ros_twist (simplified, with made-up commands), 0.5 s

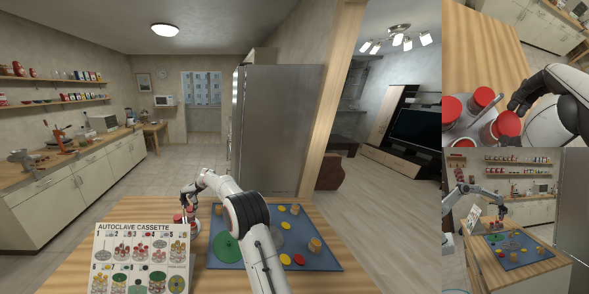R 751 348 133, 0 0 -100, 58 81 0, 46, tips 23 31 177, 33 98 178, 9 97 178, -15 60 83, -31 58 75. Base. Camera 36 158 819, 93 0 -37, 0 -100 0

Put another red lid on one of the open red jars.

twist: {linear: {x: 0.005, y: 0.005, z: -0.060}, angular: {x: 0.00, y: 0.00, z: 0.00}}
gripper: {position: 0.031}
thumb: {thumb_x: 0.000, thumb_y: 0.000, thumb_z: 0.000}
index: {index_x: 0.000, index_y: 0.000, index_z: 0.000}
middle: {middle_x: 0.000, middle_y: 0.000, middle_z: 0.000}
ring: {ring_x: 0.000, ring_y: 0.000, ring_z: 0.000}
little: {little_x: 0.000, little_y: 0.000, little_z: 0.000}
cmd_vel: {linear: {x: 0.000, y: 0.000}, angular: {z: 0.000}}
